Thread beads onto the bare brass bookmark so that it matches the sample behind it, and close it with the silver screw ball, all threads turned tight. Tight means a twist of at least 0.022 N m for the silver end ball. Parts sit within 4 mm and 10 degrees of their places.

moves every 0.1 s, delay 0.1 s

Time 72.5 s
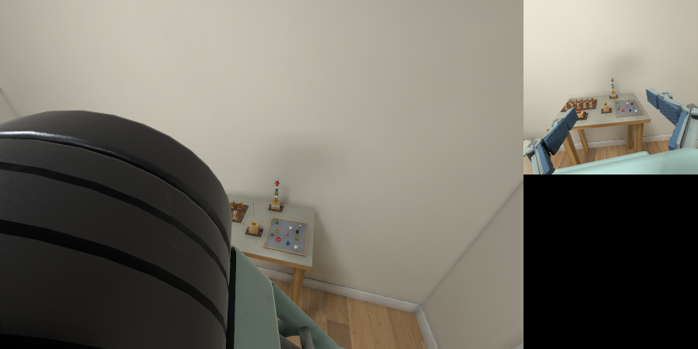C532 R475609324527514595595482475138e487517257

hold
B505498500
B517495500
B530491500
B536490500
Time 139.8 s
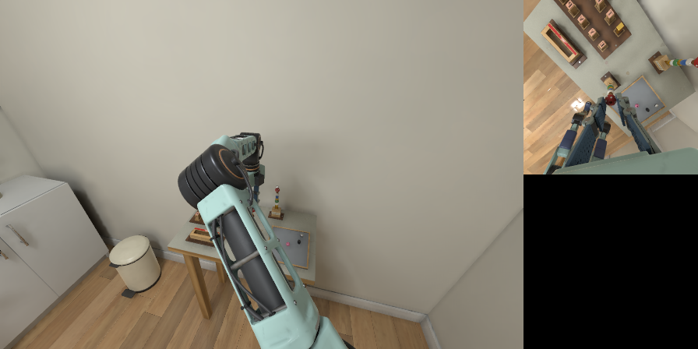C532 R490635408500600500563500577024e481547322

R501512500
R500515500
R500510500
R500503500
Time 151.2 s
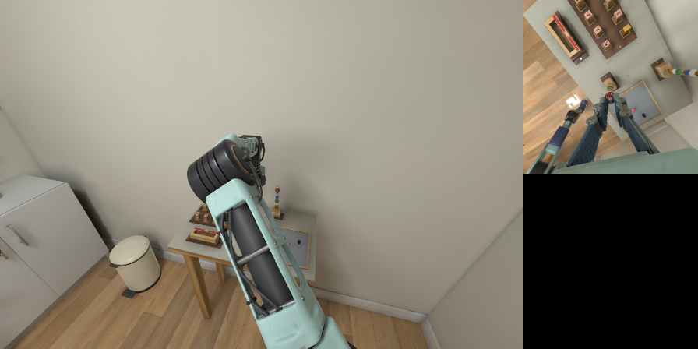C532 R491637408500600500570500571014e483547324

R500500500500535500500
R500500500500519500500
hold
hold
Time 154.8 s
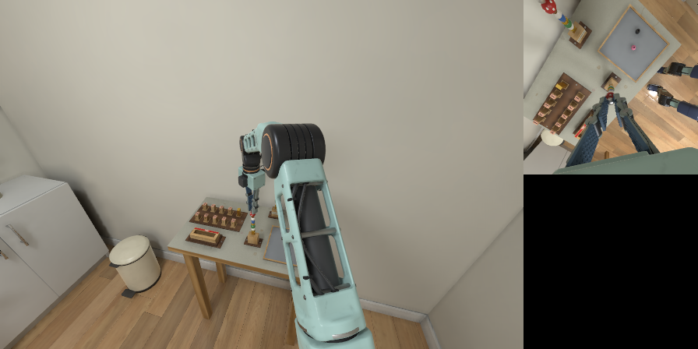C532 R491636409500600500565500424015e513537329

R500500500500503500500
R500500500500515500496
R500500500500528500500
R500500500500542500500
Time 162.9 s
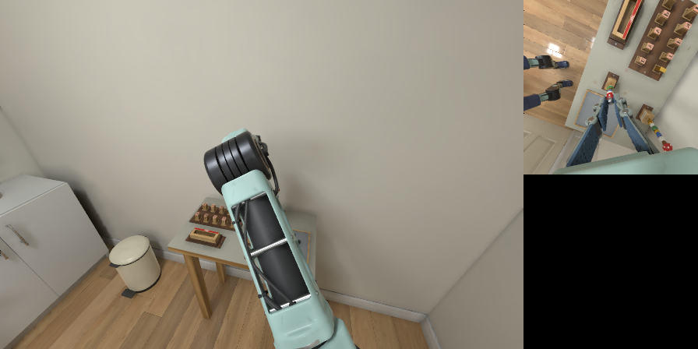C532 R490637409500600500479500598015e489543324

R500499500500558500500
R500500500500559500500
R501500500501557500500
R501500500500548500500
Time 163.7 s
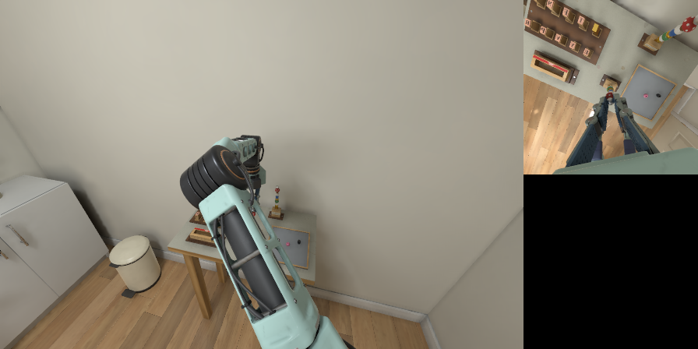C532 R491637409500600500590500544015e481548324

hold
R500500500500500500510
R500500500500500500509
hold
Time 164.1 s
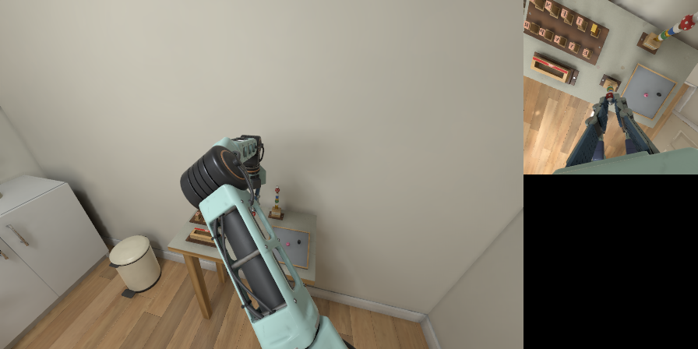C532 R491637409500600500590500544023e481548324

hold
R500500500500493500500
R500500500500480500500
R500500500500466500500
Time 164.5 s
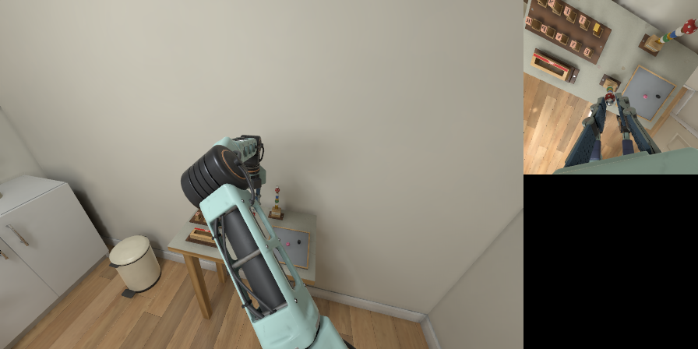C532 R491637409500600500582500557024e482547324

R500500499500453500500e508494500
R500500499500445500500
R500500500500442500500
R500500501500443500500
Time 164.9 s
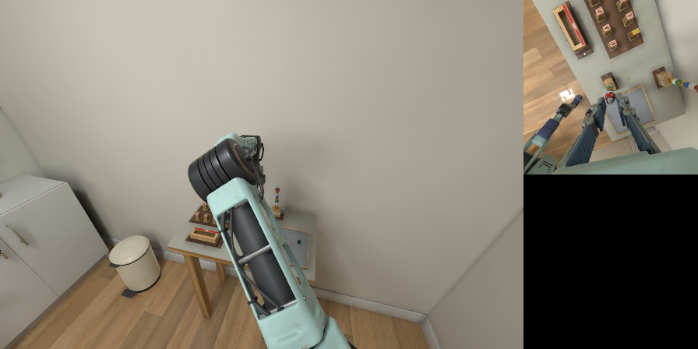C532 R491637409500600500530500596024e485545324

R500500500499442500500
R500500500499443500500
R500500500500443501500
R500500500500443501500e511494501
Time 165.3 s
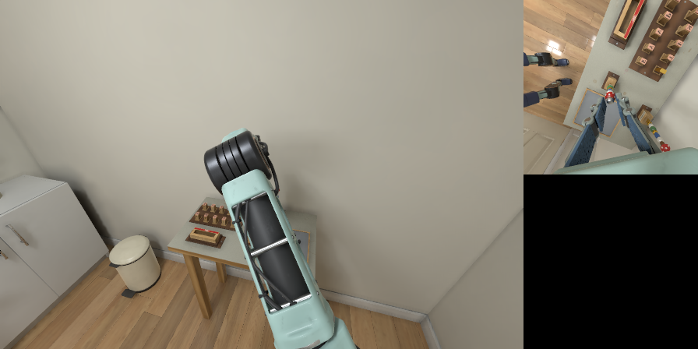C532 R491637409500600500436500577024e493541325

R500499500500444500500
R499500500500443500500
R500500500500443500500
R501500500499444500500
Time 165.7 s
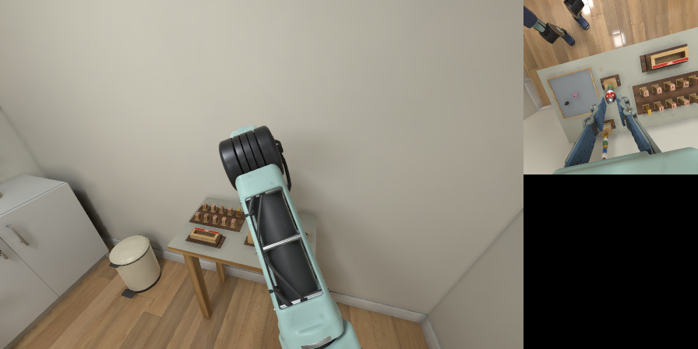C532 R491637409500600500401500512024e497539326

R500500499499442500500
R500501500500442501500
R500500500500444501500
R500500500500444500500
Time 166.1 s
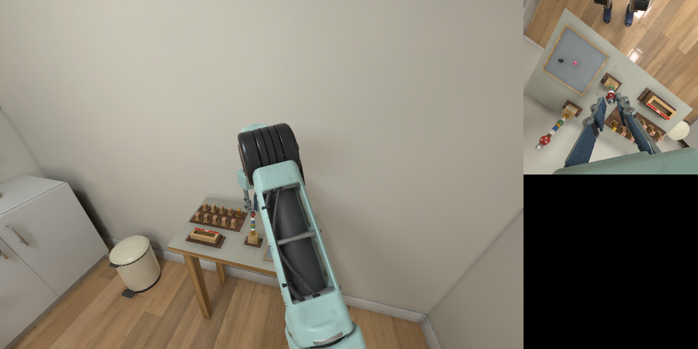C532 R491637409500600500436500423024e505538327

R499500500500444500500e510499502
R500500500500443500500
R500500500500443500500
R500500500500442501500
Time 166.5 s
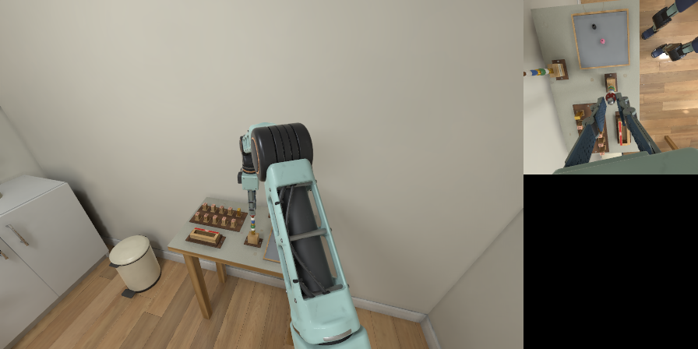C532 R491637409500600500517500402024e510537329

R500500500500443501500
R500500500500448500500
R500500499500460500500
R500500500500474500485
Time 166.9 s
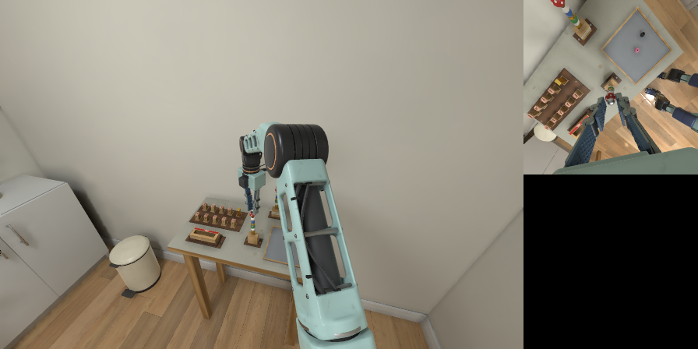C532 R490637409500600500576500436024e515537330

R500500500500489500500
hold
hold
hold
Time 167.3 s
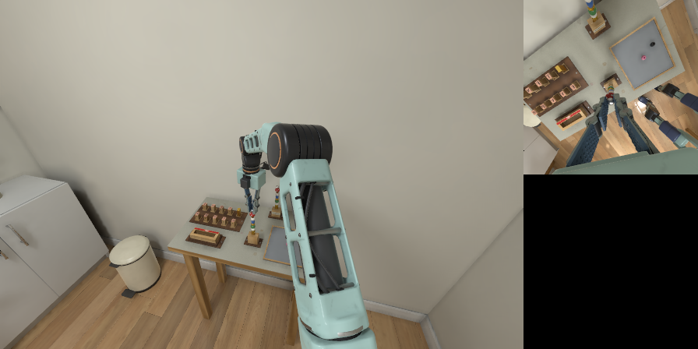C532 R490637409500600500586500449014e516537330

hold
R500500500500507500500
R500500500500520500500
R500500500500535500500
R500500500500547500500e485499496
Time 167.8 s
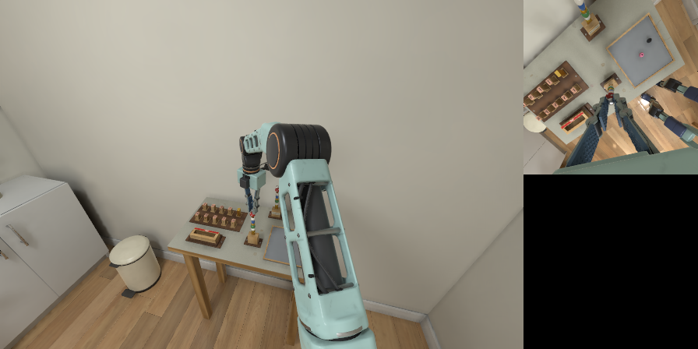C532 R491637409500600500573500432014e514537330

R500500500500555500500
R500500500500557499500
R500500500500558499500
R500500500500557500500
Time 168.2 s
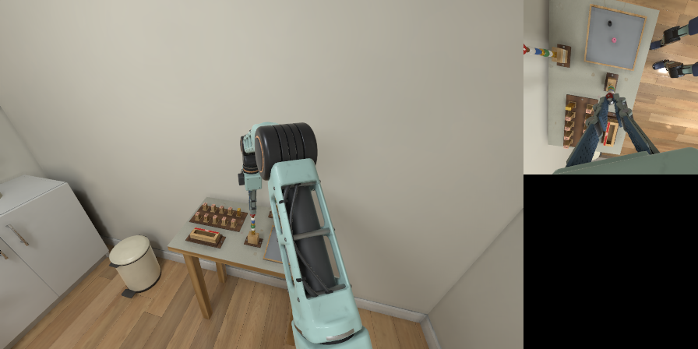C532 R491637409500600500500500400014e508537328

R500500500500558500500
R500500500500558500500
R500500500500557500500
R500500500500557499500
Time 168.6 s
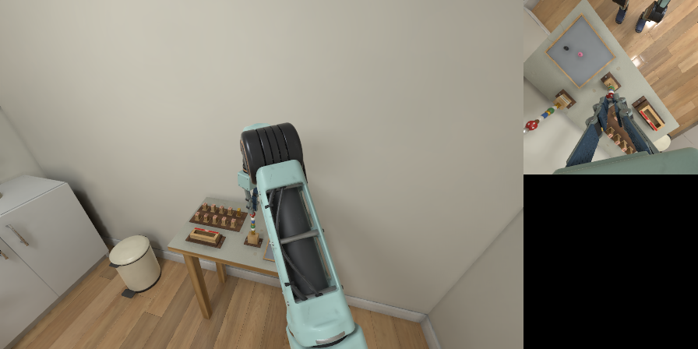C532 R491637408500600500422500437014e503538327

R500500500500556499500
R500500501500556500500
R500500501500557500500e484505497
R500500500500558500500
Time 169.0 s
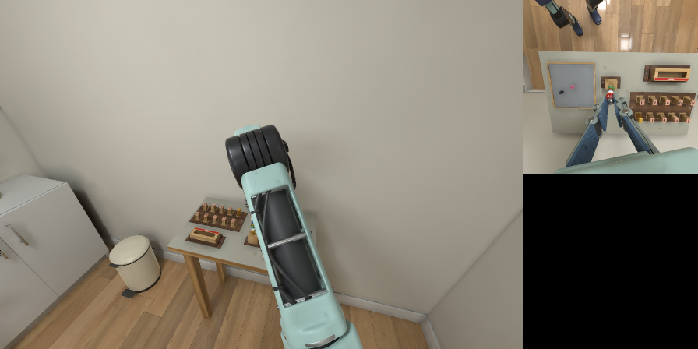C532 R491637409500600500400500507014e498539326

R500499500501557499500
R501499500501557499500
R500500500500557500500
R500500500500557500500
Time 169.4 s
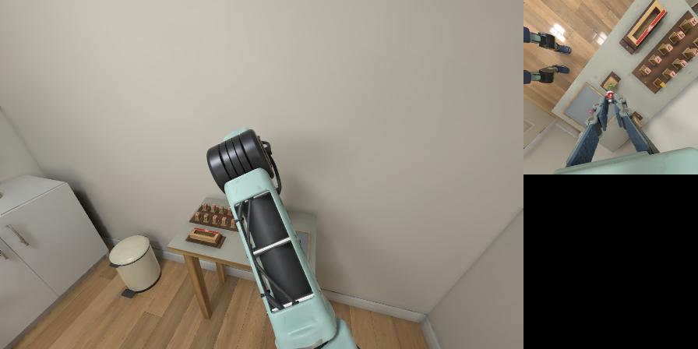C532 R491637408500600500451500587014e490542325

R500499501500557500500
R500499501500558500500
R500500501501557500500e485509498
R500500500500557499500
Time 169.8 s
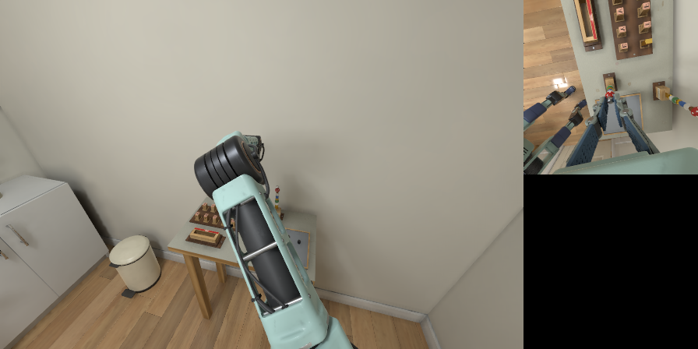C532 R491637409499600500535500594014e485545324

R500500500500552499500
R501500501500541500500
R501500500500527500500
hold
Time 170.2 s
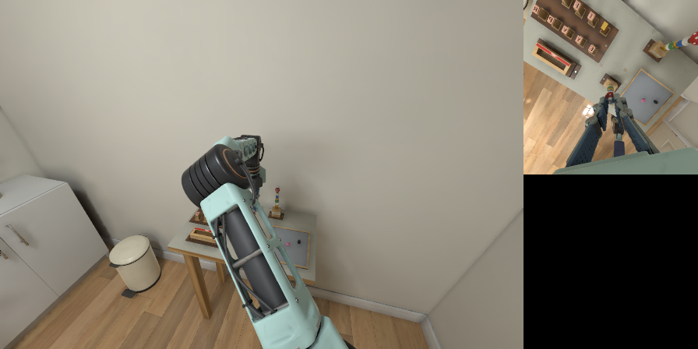C532 R490637409500600500587501549014e481548324

hold
R500500500500500500500
hold
R500500500500500500515
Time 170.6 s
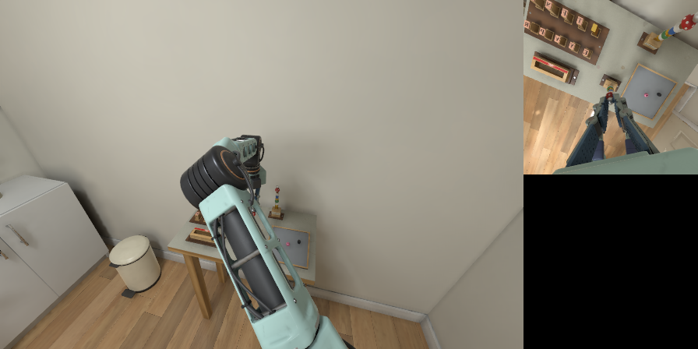C532 R490637408500600500590500544014e481548324

hold
hold
R500500500
R501494500
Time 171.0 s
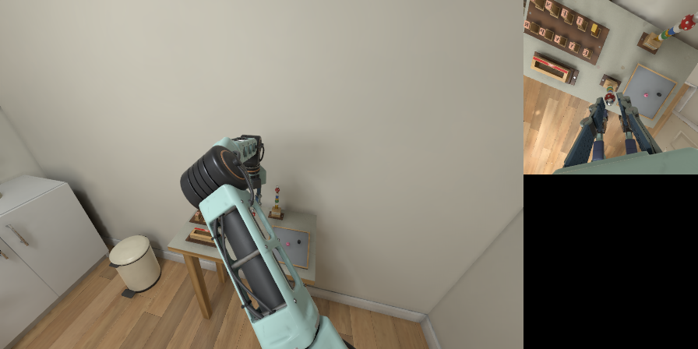C532 R491637409500600500590500544029e481548324

R502482499
R504478496503499502520
R506484492509496505500
R509491489512495508500
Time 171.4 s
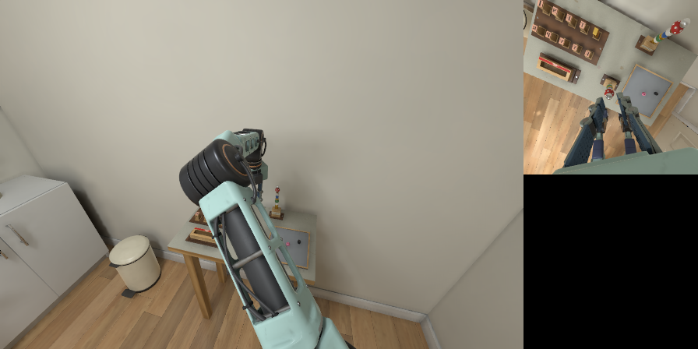C532 R492630407497600503589501546033e482544321

R511494487513494509500
R512495487514493509500e519467472
R511495487513494509500e523471474
R511495486513494509500
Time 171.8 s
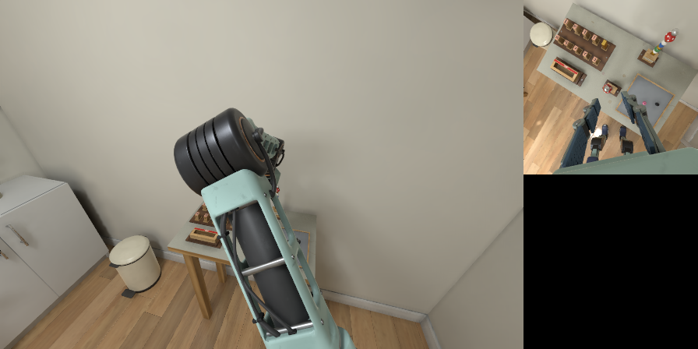C532 R496628402482596523584502555049e489529308

R513495486513494508500
R513495486513494508500
R511496487512494508500
R509496489510494507500
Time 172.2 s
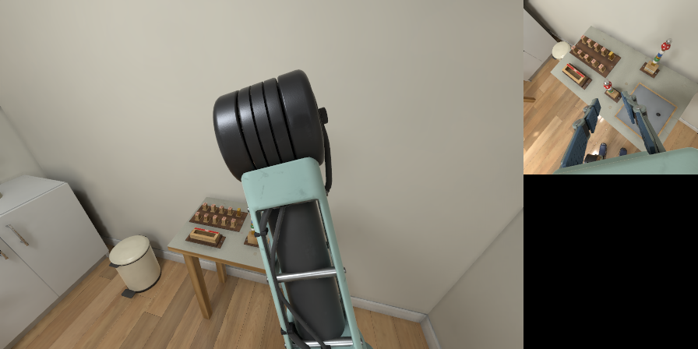C532 R502625395466585541578501563049e507516297

R507497493508496506500
R504499496505498503500
R502500498502499501500
hold
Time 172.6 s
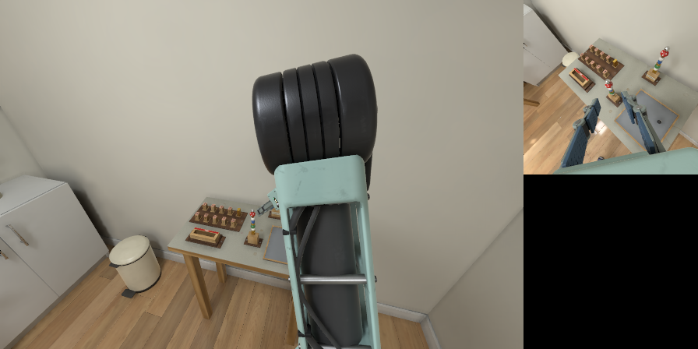C532 R504624393459579547575500566049e512514296

hold
R500500500
hold
hold
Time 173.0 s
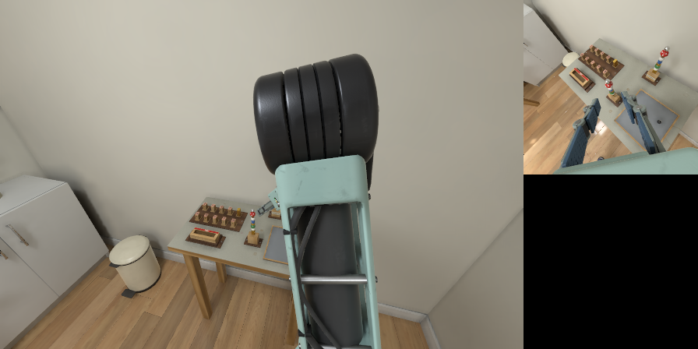C532 R504624393459579546575500566049e512514296

hold
hold
hold
hold
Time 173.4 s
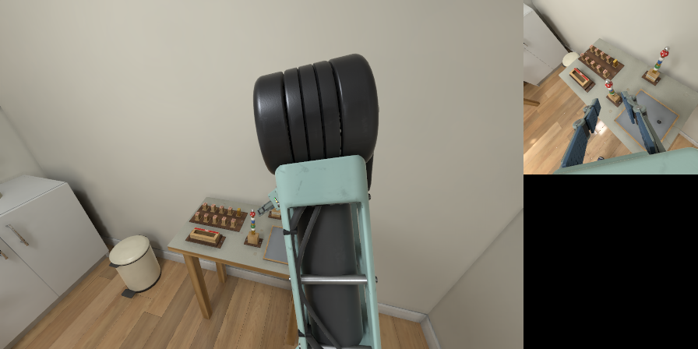C532 R504624393459579546575500566049e512514296

done
